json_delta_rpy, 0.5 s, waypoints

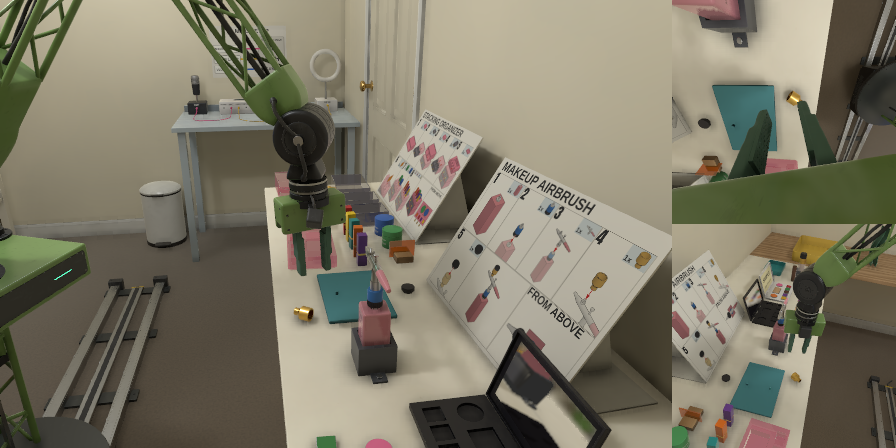R 780 89 111, 5 0 -100, -79 -62 -4, 35. Base. Camera 1017 -664 515, -24 90 -37, 97 25 0

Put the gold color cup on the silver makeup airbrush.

{"arm": {"position": {"x": -21.3, "y": 13.3, "z": -44.2}, "rotation": {"roll": -0.6, "pitch": 1.7, "yaw": 37.7}, "grip": 0.36}, "base": {"forward": 0.1, "left": -0.1, "turn_left": 0.0}}
